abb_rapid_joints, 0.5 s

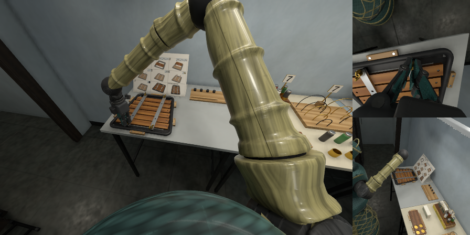R joints 125 5 44 99 -52 -51 -59, 704 92 52, 0 0 -100, 83 56 0, 7. Torso joints 562. Base. Head -18 45. Camera 128 -26 593, 67 -22 -71, -31 -95 0
MoveAbsJ [125.1,5.3,44.3,98.8,-51.9,-50.8,-59.3], vmax, fine, tool0;
g_MoveTo 7.1;
Set_torso [562.3];
Set_base [0.0,0.0,0.0];
Set_head [-18.1,45.0];

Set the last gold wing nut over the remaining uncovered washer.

MoveAbsJ [129.5,-0.1,37.4,98.5,-40.9,-45.6,-24.5], vmax, fine, tool0;
g_MoveTo 41.0;
Set_base [-0.1,0.0,0.0];
Set_head [-18.0,45.0];
